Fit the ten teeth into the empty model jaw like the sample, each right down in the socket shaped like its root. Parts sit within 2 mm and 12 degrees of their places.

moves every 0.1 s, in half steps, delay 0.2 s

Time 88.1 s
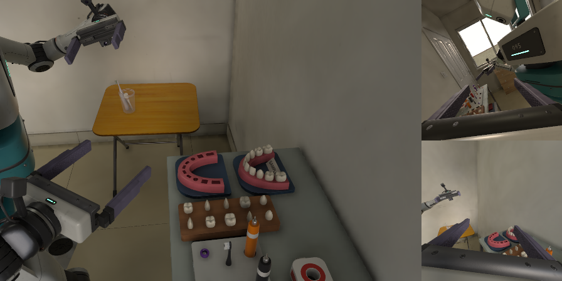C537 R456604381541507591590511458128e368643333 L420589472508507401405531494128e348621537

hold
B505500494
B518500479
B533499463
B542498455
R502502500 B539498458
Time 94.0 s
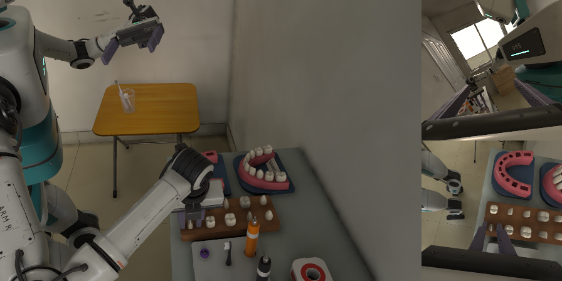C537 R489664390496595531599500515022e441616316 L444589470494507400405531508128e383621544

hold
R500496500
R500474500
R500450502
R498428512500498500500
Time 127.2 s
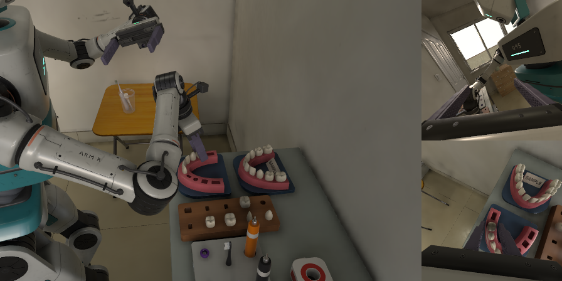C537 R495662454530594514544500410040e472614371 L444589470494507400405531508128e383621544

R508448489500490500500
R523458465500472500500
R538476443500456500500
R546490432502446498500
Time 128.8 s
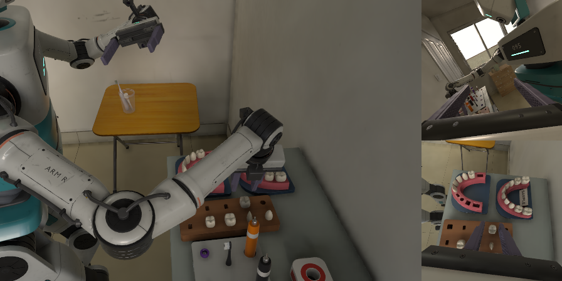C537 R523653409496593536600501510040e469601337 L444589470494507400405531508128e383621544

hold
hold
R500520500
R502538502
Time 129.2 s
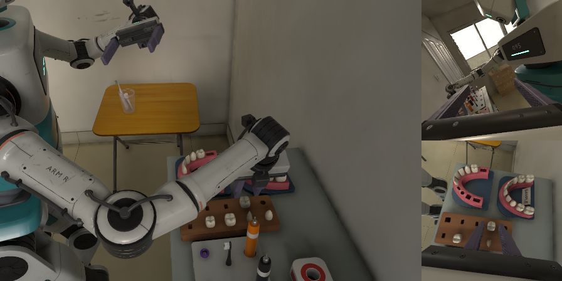C537 R524655408494593536599500515040e469601338 L444589470494507400405531508128e383621544

R502538502
R500528500
R500518500
R500510500
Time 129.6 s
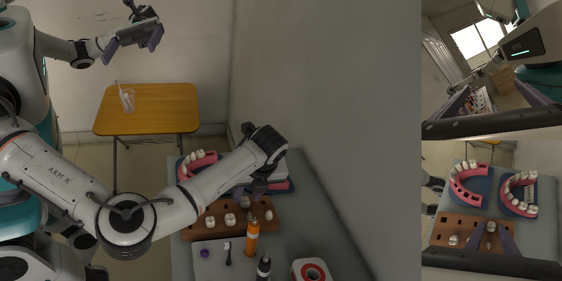C537 R524661408494593535599500515040e468603338 L444589470494507400405531508128e383621544

hold
hold
hold
R500500500500500500460
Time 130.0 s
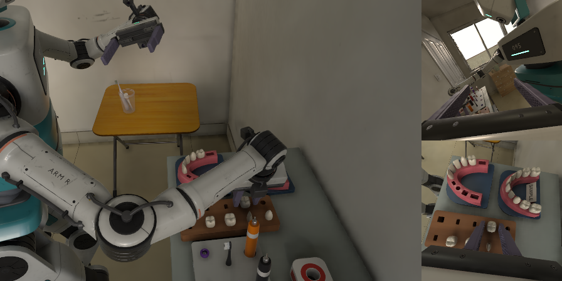C537 R524664408495593535599500515040e468604339 L444589470494507400405531508128e383621544

hold
hold
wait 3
R500486500
R500458500
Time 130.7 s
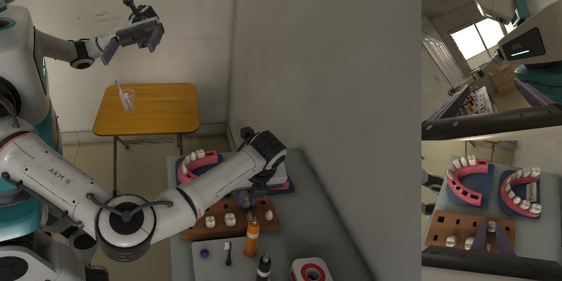C537 R524664408495593535599500515024e468604339 L444589470494507400405531508128e383621544

R497434506500506500500
R492422517500514500500
R483434534500528500500
R475458553500546502500
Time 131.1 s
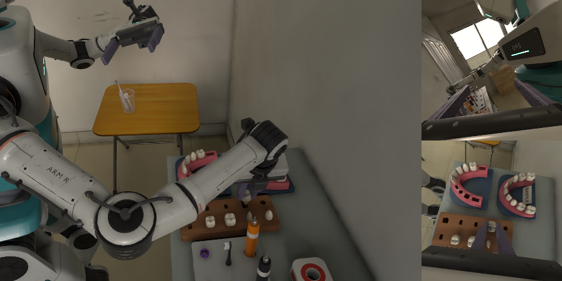C537 R524656408495593536599500513024e469601338 L444589470494507400405531508128e383621544

R471482565500556502500
R468496568500558500500
R468500568502560500500
R468500568502560500500
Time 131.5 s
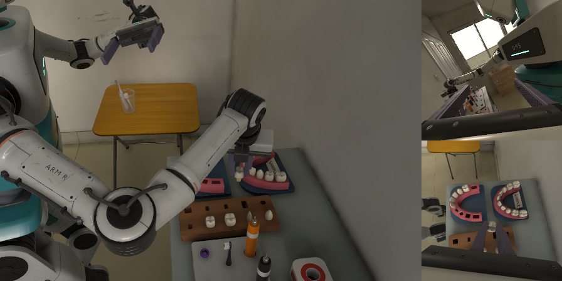C537 R518646421509594534597500477024e470600339 L444589470494507400405531508128e383621544

R468500568502560502500
R468500568500560502500
R469500566500560500500
R469500566500558500500
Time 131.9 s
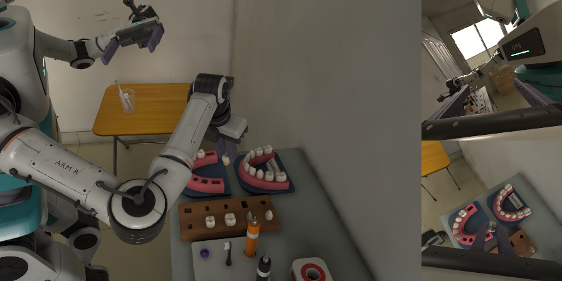C537 R512646434521593529581500441024e472602346 L444589470494507400405531508128e383621544

R471502565500558500500
R471506561500554500500
R475512547500544500500
R486514530502528500500
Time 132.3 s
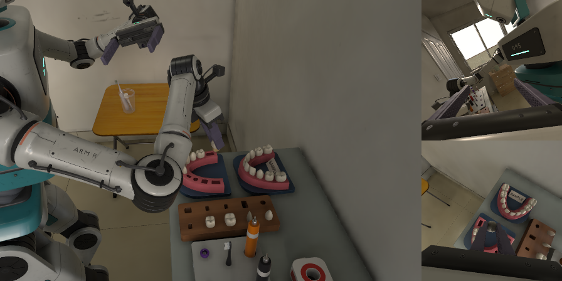C537 R506646449532593517548500412024e476604366 L444589470494507400405531508128e383621544

R494512515502514500500
R497506506
hold
R500500500500500500500
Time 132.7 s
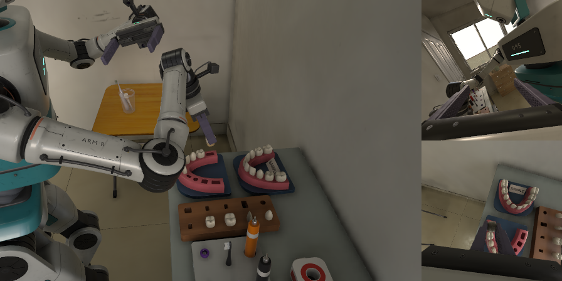C537 R502649456535593509525500403024e476606378 L444589470494507400405531508128e383621544

hold
R500512500
R500532500
R500540498
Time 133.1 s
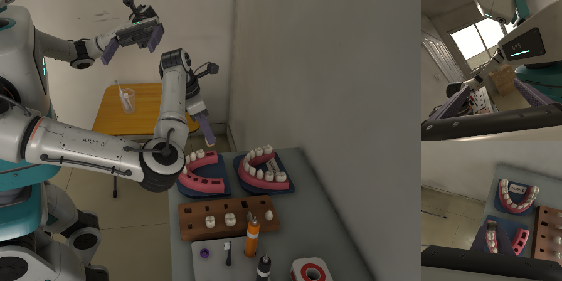C537 R502649456535593509525500403024e476606378 L444589470494507400405531508128e383621544

R500536498
R500528500
R500524500
R500520500
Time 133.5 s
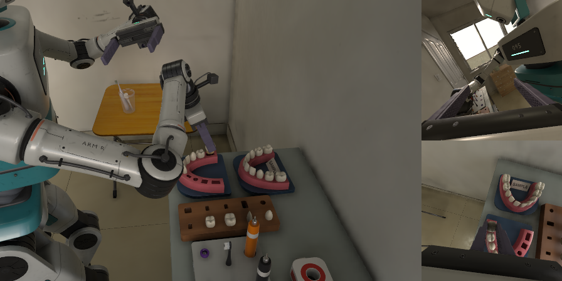C537 R502657456535593509525500403024e474610377 L444589470494507400405531508128e383621544

R500518500
R500514500
hold
hold
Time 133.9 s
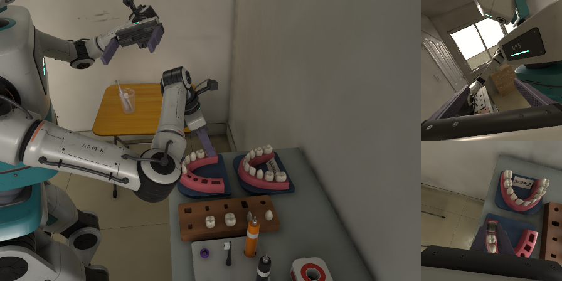C537 R502661456535593509525500403024e474611376 L444589470494507400405531508128e383621544

hold
R500504500500500500510
hold
hold
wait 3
